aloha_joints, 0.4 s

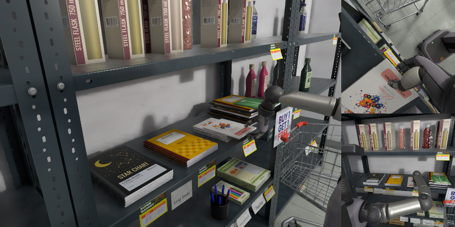R joints 148 78 41 95 96 77 13, 516 -404 38, 85 0 -53, -53 0 -85, 26, tips 12 20 104, 17 58 105, 3 60 105, -11 60 102. Torso joints 594. Base. Camera 57 502 459, 68 -65 -32, -70 -71 -5
[2.581, 1.358, 0.722, 1.659, 1.681, 1.342, 0.230, 0.33, 0.012, 0.020, 0.104, 0.017, 0.058, 0.105, 0.003, 0.060, 0.105, -0.011, 0.060, 0.102, 0.594, 0.000, 0.000, 0.000]

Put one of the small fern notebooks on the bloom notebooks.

[2.621, 1.418, 0.724, 1.714, 1.641, 1.388, 0.243, 0.33, 0.012, 0.021, 0.105, 0.017, 0.059, 0.105, 0.003, 0.059, 0.104, -0.011, 0.060, 0.102, 0.594, 0.000, 0.000, 0.000]
